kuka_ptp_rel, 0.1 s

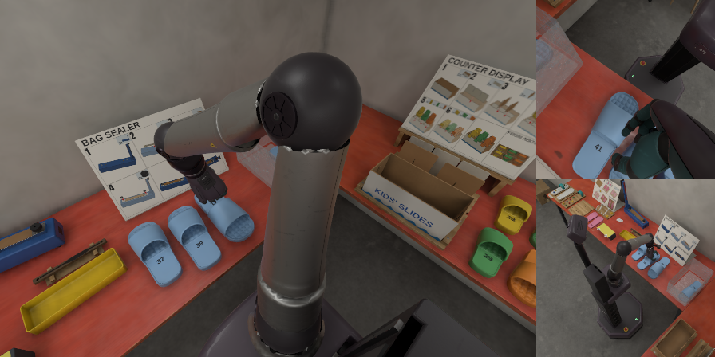R joints 46 18 50 112 149 -62 18, 452 -91 978, 58 -19 -79, -81 -14 -56, 16, tips 15 25 124, 15 68 126, 6 43 74, -10 40 67, -21 39 59. Torso joints 642. Base. Head -42 48. Camera 0 101 1527, 50 -45 -74, -67 -74 0

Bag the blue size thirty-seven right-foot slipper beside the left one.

PTP_REL {A1 -2.24, A2 0.17, A3 0.91, A4 1.55, A5 0.26, A6 2.49, A7 3.11}
GRIP(15.1)
